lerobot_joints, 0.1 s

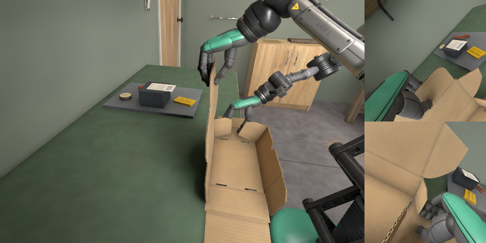R joints 21 42 -43 113 11 -55 65, 491 -120 20, 16 26 -95, 99 -9 14, 19, tips 15 30 124, 21 64 125, 4 64 125, -13 65 122, -27 67 109. L joints 70 21 -53 91 41 -79 32, 595 12 248, 10 -4 -99, -93 35 -10, 0, tips 17 -39 124, 22 -53 126, 4 -49 125, -12 -47 122, -27 -49 110. Torso joints 284. Base. Camera 620 532 425, 9 -85 -51, -99 -11 2
{"right_j1.pos": 20.9, "right_j2.pos": 42.4, "right_j3.pos": -43.0, "right_j4.pos": 113.0, "right_j5.pos": 11.2, "right_j6.pos": -55.3, "right_j7.pos": 65.1, "right_grip.pos": 20, "right_thumb_x.pos": 15.0, "right_thumb_y.pos": 29.8, "right_thumb_z.pos": 124.1, "right_index_x.pos": 21.0, "right_index_y.pos": 64.2, "right_index_z.pos": 125.3, "right_middle_x.pos": 4.5, "right_middle_y.pos": 64.3, "right_middle_z.pos": 125.3, "right_ring_x.pos": -12.5, "right_ring_y.pos": 65.0, "right_ring_z.pos": 121.8, "right_little_x.pos": -27.0, "right_little_y.pos": 66.7, "right_little_z.pos": 109.3, "left_j1.pos": 69.8, "left_j2.pos": 21.4, "left_j3.pos": -53.1, "left_j4.pos": 91.1, "left_j5.pos": 41.0, "left_j6.pos": -79.2, "left_j7.pos": 32.1, "left_grip.pos": 0, "left_thumb_x.pos": 17.2, "left_thumb_y.pos": -39.2, "left_thumb_z.pos": 123.6, "left_index_x.pos": 21.9, "left_index_y.pos": -52.7, "left_index_z.pos": 126.0, "left_middle_x.pos": 3.9, "left_middle_y.pos": -48.6, "left_middle_z.pos": 124.5, "left_ring_x.pos": -12.3, "left_ring_y.pos": -47.3, "left_ring_z.pos": 121.7, "left_little_x.pos": -27.2, "left_little_y.pos": -49.1, "left_little_z.pos": 109.5, "t1.pos": 283.6, "forward.pos": 0.0, "left.pos": 0.0, "turn_left.pos": 0.0}

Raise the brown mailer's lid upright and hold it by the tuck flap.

{"right_j1.pos": 20.5, "right_j2.pos": 42.0, "right_j3.pos": -43.4, "right_j4.pos": 111.8, "right_j5.pos": 10.6, "right_j6.pos": -54.2, "right_j7.pos": 65.3, "right_grip.pos": 26, "right_thumb_x.pos": 13.1, "right_thumb_y.pos": 23.9, "right_thumb_z.pos": 125.4, "right_index_x.pos": 21.0, "right_index_y.pos": 64.1, "right_index_z.pos": 125.3, "right_middle_x.pos": 4.5, "right_middle_y.pos": 64.5, "right_middle_z.pos": 125.4, "right_ring_x.pos": -12.5, "right_ring_y.pos": 64.9, "right_ring_z.pos": 121.8, "right_little_x.pos": -27.1, "right_little_y.pos": 66.8, "right_little_z.pos": 109.3, "left_j1.pos": 69.7, "left_j2.pos": 21.2, "left_j3.pos": -53.3, "left_j4.pos": 90.5, "left_j5.pos": 41.1, "left_j6.pos": -78.8, "left_j7.pos": 31.8, "left_grip.pos": 0, "left_thumb_x.pos": 16.4, "left_thumb_y.pos": -63.2, "left_thumb_z.pos": 112.6, "left_index_x.pos": 19.1, "left_index_y.pos": -34.6, "left_index_z.pos": 117.6, "left_middle_x.pos": 4.3, "left_middle_y.pos": -41.6, "left_middle_z.pos": 120.5, "left_ring_x.pos": -12.3, "left_ring_y.pos": -47.3, "left_ring_z.pos": 121.7, "left_little_x.pos": -27.1, "left_little_y.pos": -49.0, "left_little_z.pos": 109.5, "t1.pos": 283.1, "forward.pos": -0.2, "left.pos": -0.1, "turn_left.pos": 0.0}
